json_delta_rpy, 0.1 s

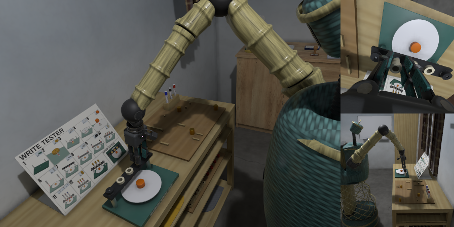R 681 81 149, 15 1 -99, -1 100 0, 30. Base. Camera 105 595 794, 51 -68 -53, -84 -52 -13

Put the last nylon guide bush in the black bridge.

{"arm": {"position": {"x": 0.1, "y": 0.0, "z": -2.3}, "grip": 0.00}}
